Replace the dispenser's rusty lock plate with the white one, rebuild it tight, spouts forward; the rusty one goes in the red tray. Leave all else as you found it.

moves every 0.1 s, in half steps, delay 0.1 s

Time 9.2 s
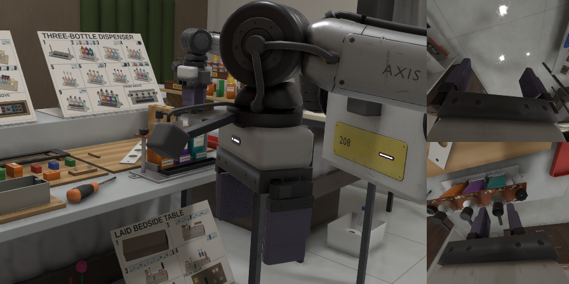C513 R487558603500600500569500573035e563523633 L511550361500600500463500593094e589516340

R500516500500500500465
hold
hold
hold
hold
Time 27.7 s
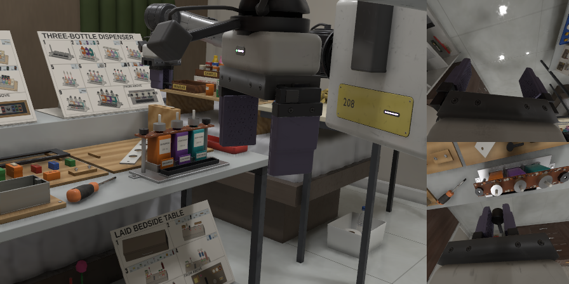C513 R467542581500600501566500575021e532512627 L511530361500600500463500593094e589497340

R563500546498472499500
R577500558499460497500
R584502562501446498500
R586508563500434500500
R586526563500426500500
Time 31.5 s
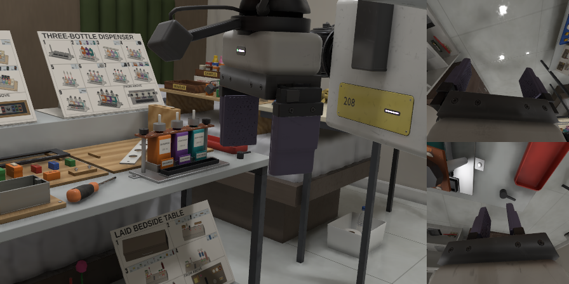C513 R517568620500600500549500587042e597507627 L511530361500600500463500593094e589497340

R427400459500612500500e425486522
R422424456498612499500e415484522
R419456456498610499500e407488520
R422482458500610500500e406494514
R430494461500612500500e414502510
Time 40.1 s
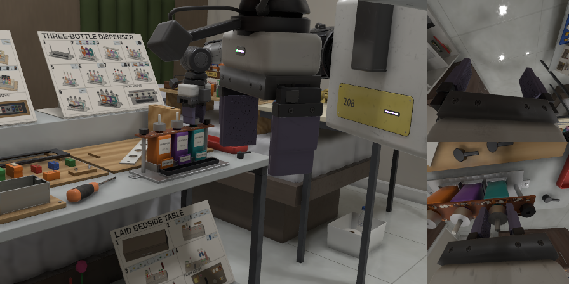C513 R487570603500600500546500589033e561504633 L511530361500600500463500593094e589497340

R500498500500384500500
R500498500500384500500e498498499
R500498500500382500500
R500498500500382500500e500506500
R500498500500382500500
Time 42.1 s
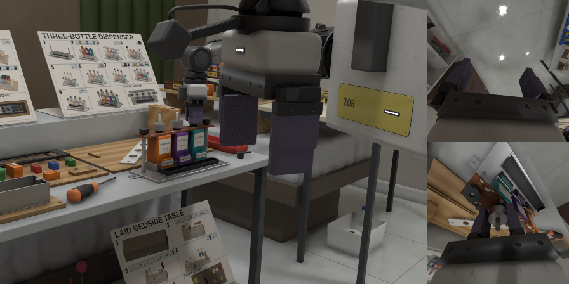C513 R487569603500600500526500403033e561504633 L511530361500600500463500593094e589497340

R500500500501500498500
hold
hold
hold
R500500500500546500500
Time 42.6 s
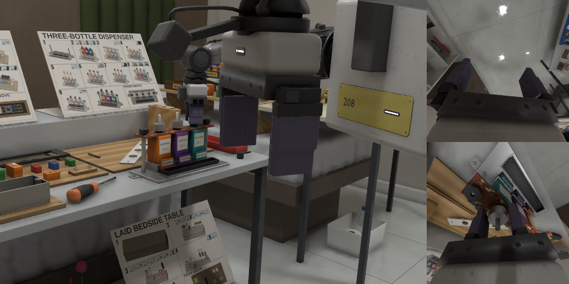C513 R487569603500600500526500403040e561504633 L511530361500600500463500593094e589497340

R500500500500590500500
R500500500500612500500e500500500
R500498500500612500500
R500500500500614500500e500504500
R500500500500614500500
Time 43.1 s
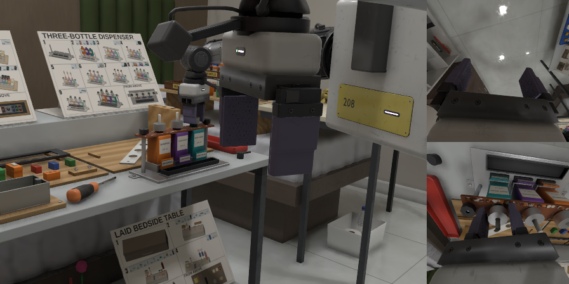C513 R487569603500600500439500421040e561504633 L511530361500600500463500593094e589497340

R500500500500614500500e500504500
R500500500500614500500
R500500500500612500500
R500500500500612500500e500502500
R500500500500612500500
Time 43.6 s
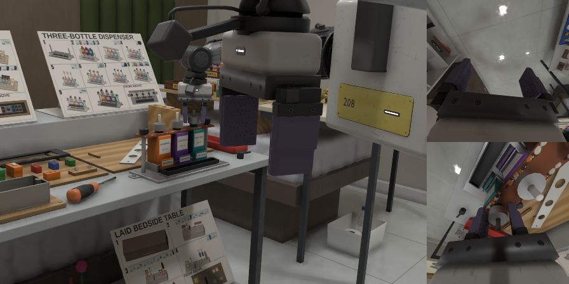C513 R487569603500600500401500511040e561504633 L511530361500600500463500593094e589497340

R500500500500614500500
R500500500501614498500e502500501
R500500500500614500500
R500500500500612500500e500506500
R500500500500612500500
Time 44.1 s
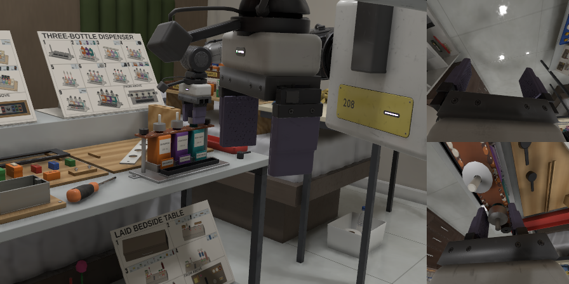C513 R487569603500600500457500590040e561504633 L511530361500600500463500593094e589497340

R500500500500614500500
R500500500500606500460e500502500
R500498500500568500500
R500500500500526500500
hold
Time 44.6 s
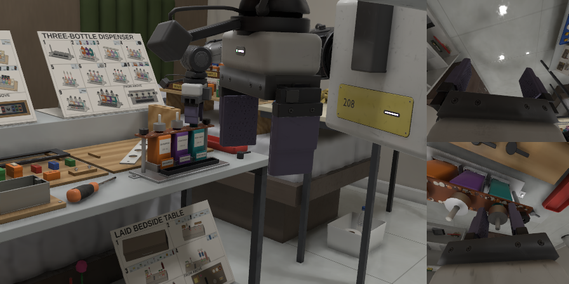C513 R487569603500600500526500597034e561505633 L511530361500600500463500593094e589497340

hold
hold
R500500500500492500500
R500500500500454500500
R500498500500410500500
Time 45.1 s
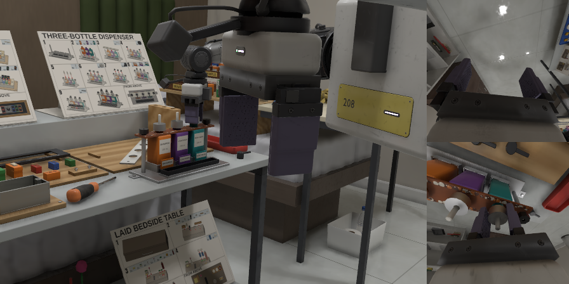C513 R487569603500600500514500599033e561504633 L511530361500600500463500593094e589497340

R500498500500386500500e500502500
R500496500500380500500
R500496500500380500500
R500496500500380500500e500502500
R500496500500380500500
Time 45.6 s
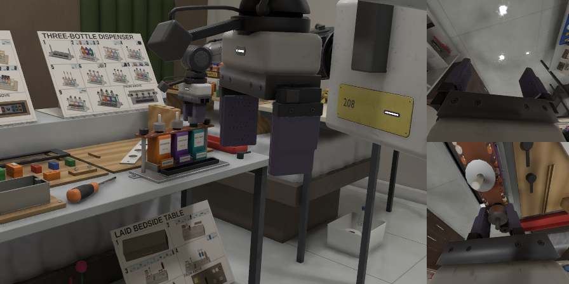C513 R487569603500600500421500561033e561504633 L511530361500600500463500593094e589497340

R500496500500382500500
R500496500500382500500e498498499
R500496500500380500500
R500496500500380500500e500506500
R501496498500380500500
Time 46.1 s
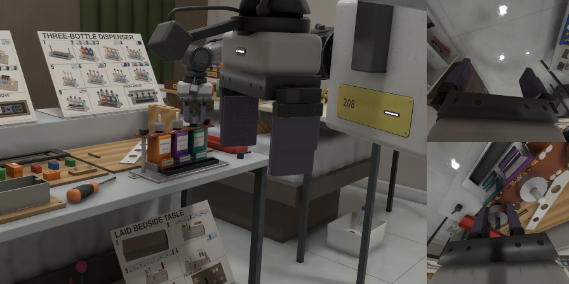C513 R487569603500600500408500460033e561504633 L511530361500600500463500593094e589497340

R501496498500380500500
R502496501500380500500e498502499
R502496501498380499500
R500496500500388500500
R500500500500428500500
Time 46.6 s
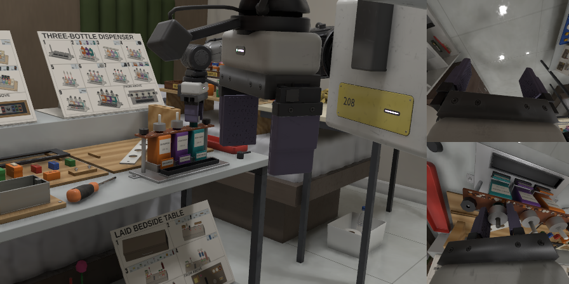C513 R487568603500600500490500400033e561504633 L511530361500600500463500593094e589497340

hold
R500500500500496500500
hold
hold
R500490500
R500478500500504500500e504508500
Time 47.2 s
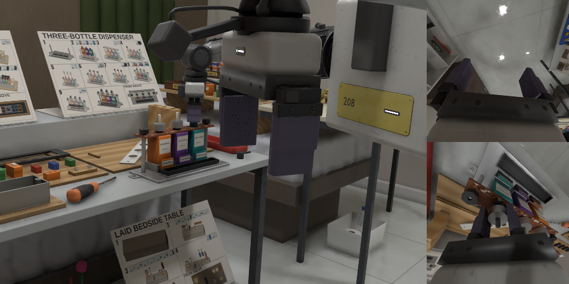C513 R487567603500600500502500400033e561503633 L511530361500600500463500593094e589497340

R500452500500526500500
R500434500500554500500
R501438503501580498500
R500456507501598498500
R504478519500606500500e514496500
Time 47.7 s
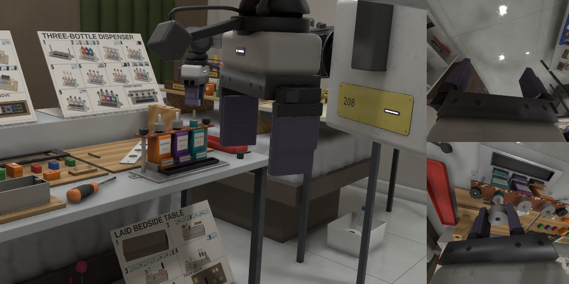C513 R487554604500600500451500413033e563503633 L511530361500600500463500593094e589496340

R507494538500606500500e522498499
R510510560500608500500e529494499
R513524581500608500500e532494499
R515554597500606500500e527494498
R518582603500604500500e517500499
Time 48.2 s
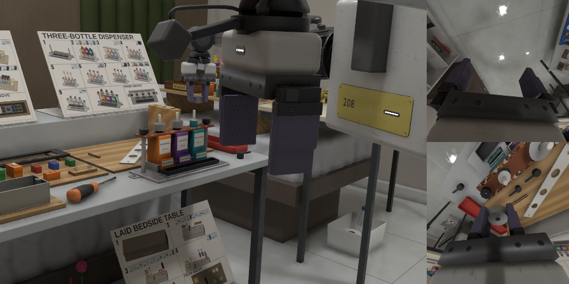C513 R490559620500600499400500490033e570502632 L511530361500600500463500593094e589497340

R517600600503602499500e502510501
R515608589502594501500e489518503
R511612566502564501500e482520503
R507610545502530501500e467522503
R502594523502508501500e470524503
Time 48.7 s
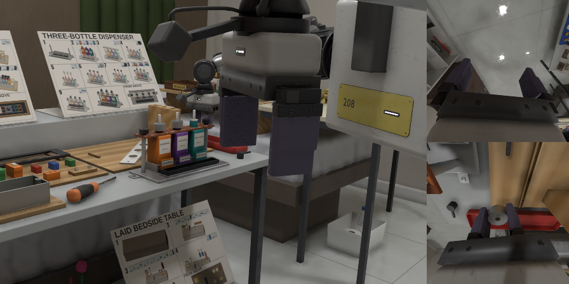C513 R494584640501600499416501553033e569504633 L511530361500600500463500593094e589497340

R501574510e468518501
R500546500e478510501
R501526498e486506500
R498510499500500500500e493504500
R500506500
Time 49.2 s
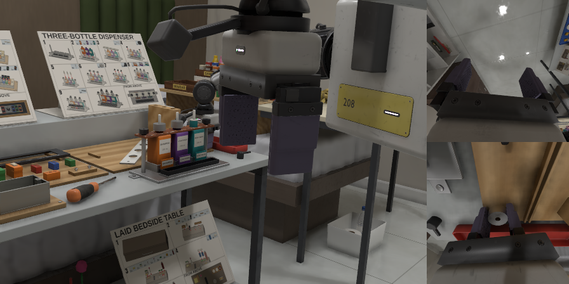C513 R494598642500600500416500555033e562508633 L511530361500600500463500593094e589497340

hold
hold
R500500500500500500510
R500500500500500500509
hold
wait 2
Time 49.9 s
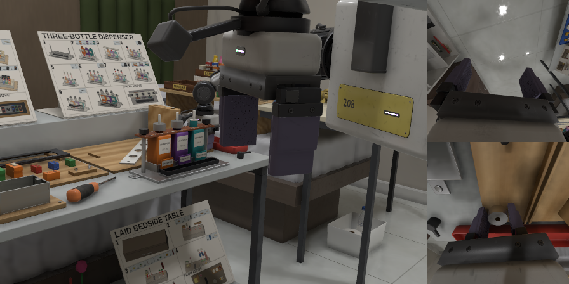C513 R494598642500600500416500555043e562508633 L511530361500600500463500593094e589497340

hold
R500494500
R500484500
R500456500500506500500
R499420497500516500500
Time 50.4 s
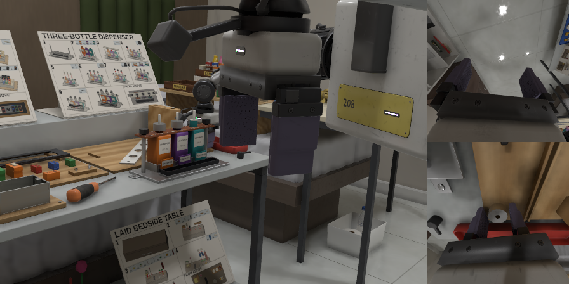C513 R494594642500600500417500556042e564507633 L511530361500600500463500593094e589497340

R496394488500544500503e534478498
R490380475500582500500e533476497
R484382454500606500500e521476497
R478394434498610499500e499478497
R471412418498606499500e487484499
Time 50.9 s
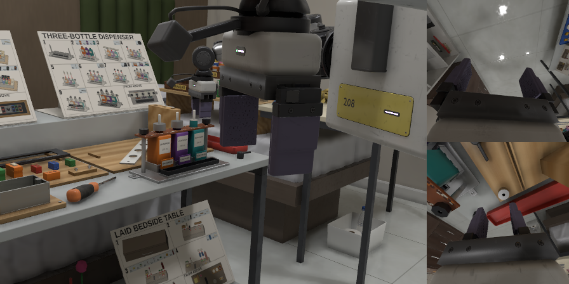C513 R491568635500600500464500593045e571502632 L511530361500600500463500593094e589497340

R467440409500604500500e469492500
R464468402500602500500e455496500
R465486398498602499500e443504500
R465496401498602499500e439512500
R467500406500602500500
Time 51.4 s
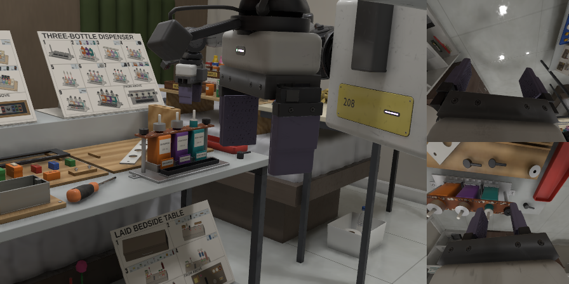C513 R482556608501600500560499580045e559501632 L511530361500600500463500593094e589497340

R469500414500606500500
R475502427499610502500
R482504446499614502500
R490516468500606500500e472512496
R495542485498576499500
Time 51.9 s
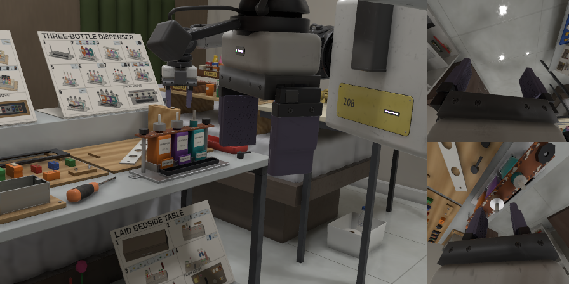C513 R476558592500600501600500496045e547503631 L511530361500600500463500593094e589496340

R499562494499542502500
R502562501500516500500
R502544501500504500500
R500524500
R500510500500500500460
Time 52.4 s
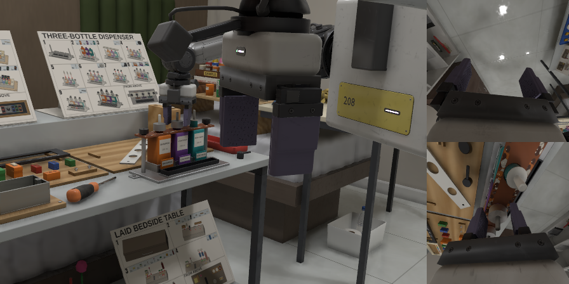C513 R476570591500600500597500477045e545504631 L511530361500600500463500593094e589496340

R500502500500500500460
R500500500500500500460
hold
hold
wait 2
R500500500500500500464
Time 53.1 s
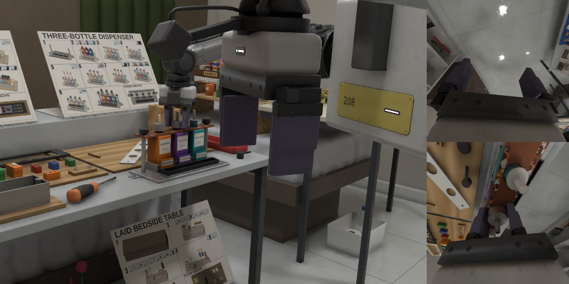C513 R476570591501600500597499477033e544504631 L511530361500600500463500593094e589496340

hold
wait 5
R500498500500450500500
R500498500500400500500
R500498500500378500500e500506500
R500498500500378500500
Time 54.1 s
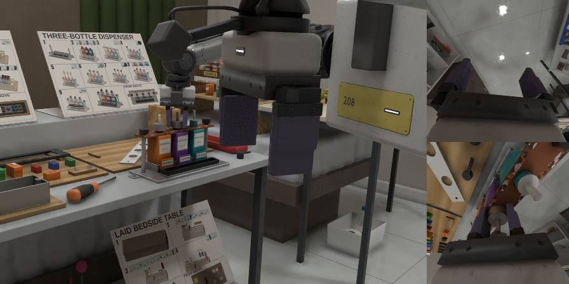C513 R476570591500600500598500521033e544504631 L511530361500600500463500593094e589496340

R501498498500376500500
R501498498498376499500
R501498498498376499500
R503498499498376499500e504500500
R503498499498376499500
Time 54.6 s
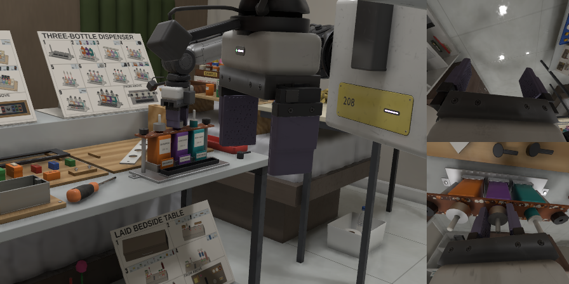C513 R476570591500600500524500597033e544504630 L511530361500600500463500593094e589497340

R503498499498376499500
R503498499498376499500
R503498499498376499500e502504501
R503498499498376499500
R503498499500376500500
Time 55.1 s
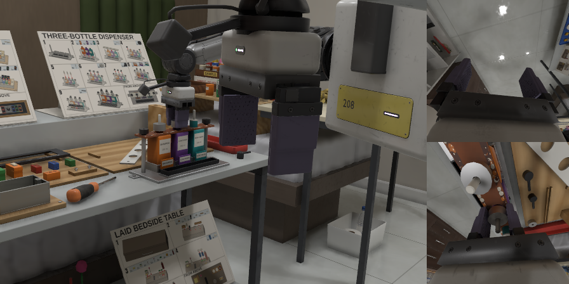C513 R476570591500600500424500565033e545504631 L511530361500600500463500593094e589497340

R502498501501376498500
R502498501499376497500
R502498501499376497500e503504502
R502498501501376498500
R502498501501376498500
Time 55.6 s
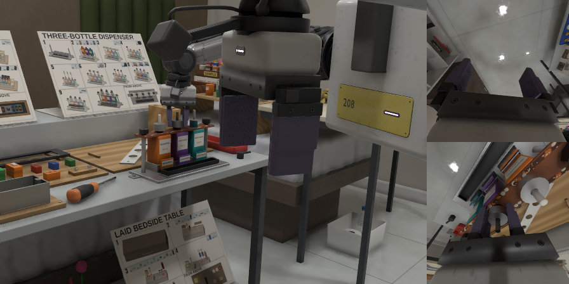C513 R476570591500600500408500460033e545504631 L511530361500600500463500593094e589497340

R502498501501376498500
R502498501501376498500e502502501
R501498503501376498500
R501498503501376498500
R499498502500384500510
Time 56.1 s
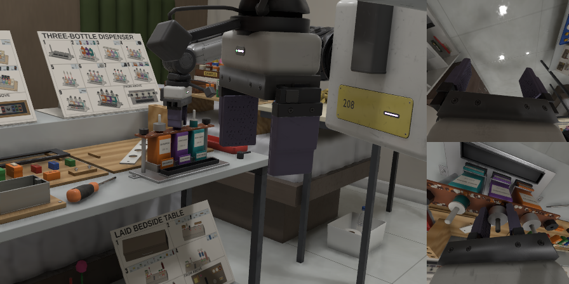C513 R476570591500600500495500400033e545504631 L511530361500600500463500593094e589497340

R500500500500426500507
R500500500501472498500
hold
hold
R500500500500500500500
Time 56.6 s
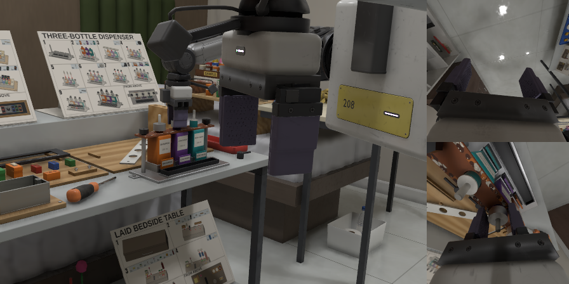C513 R476570591500600500538500408040e545503630 L511530361500600500463500593094e589497340

R500500500500508500500
R500500500500546500500e505504503
R500500500500588500500
R500500500500612500500
R500500500500616500500
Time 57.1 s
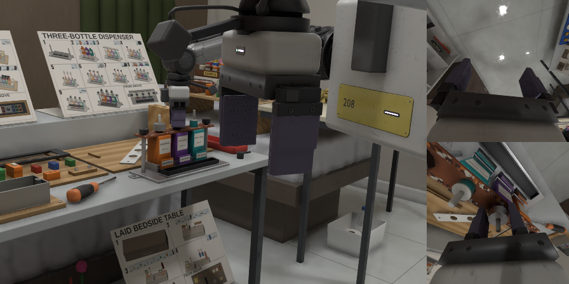C513 R476570591500600500498500400040e545504631 L511530361500600500463500593094e589497340

R500498500500616500500e500506500
R500500500500616500500
R501500498500616500500
R500500500501618498500
R500500500500618500500
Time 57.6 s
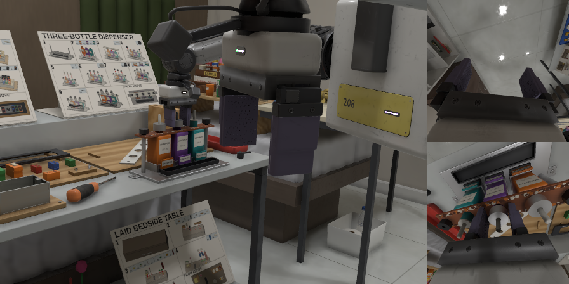C513 R476570591500600500412500452040e545504631 L511530361500600500463500593094e589497340

R500500500500616500500e500504500
R500500500500616500500
R500500500500616500500
R500500500501616498500
R500500500501616498500
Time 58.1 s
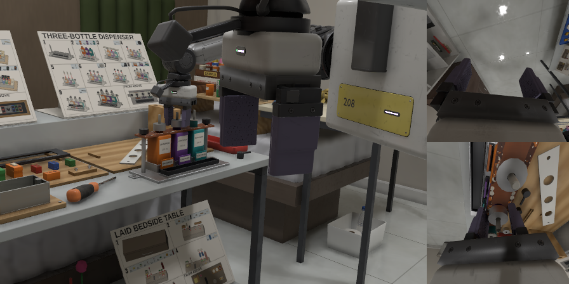C513 R476570591500600500415500552040e545503631 L511530361500600500463500593094e589497340

R500500500500616500500e500504500
R500500500500616500500
R500500500500616500500
R500500500500616500500
R500500500500616500500e502504501
